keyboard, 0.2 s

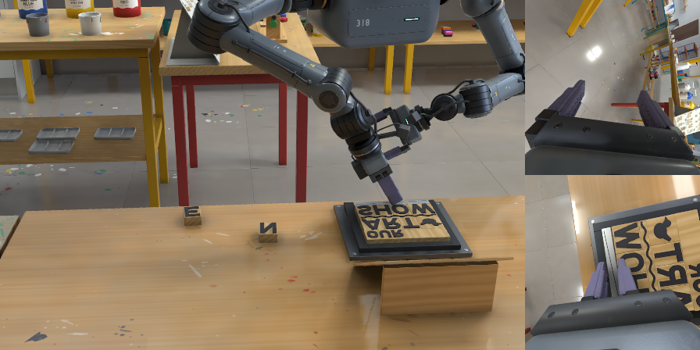R 286 708 1466, 50 86 3, 6 0 -100, 22. L 286 718 1811, -87 49 8, -33 -70 63, 94. Base. Camera 760, 0 41 91, 100 1 0

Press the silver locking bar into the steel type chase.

R> r3 w10
